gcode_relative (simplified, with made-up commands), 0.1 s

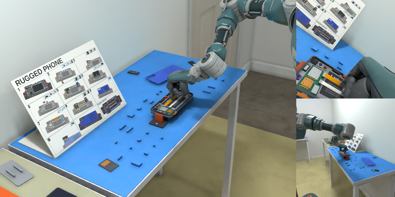R 459 -241 52, 22 -12 -97, 82 -51 25, 0, tips 21 44 80, 17 47 124, 6 44 74, -10 40 66, -23 38 60. Base. Camera 455 1053 799, 7 -86 -50, -100 -6 -3

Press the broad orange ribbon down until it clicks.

G91 G1 X1.0 Y-0.4 Z8.7
M100 (index) -1.0 1.6 0.2
